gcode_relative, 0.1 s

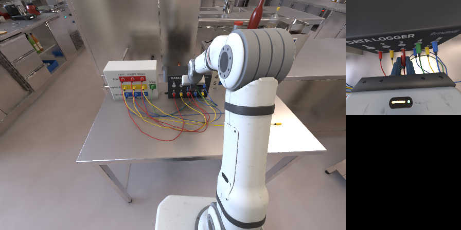R 692 90 109, 51 5 -86, 9 -100 -1, 12. Base. Head 3 46. Camera 5 154 591, 70 4 -72, 5 -100 0

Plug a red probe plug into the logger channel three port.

G91 G1 X1.6 Y-0.4 Z-0.1 A0.0 B0.0 C0.0 S0.0
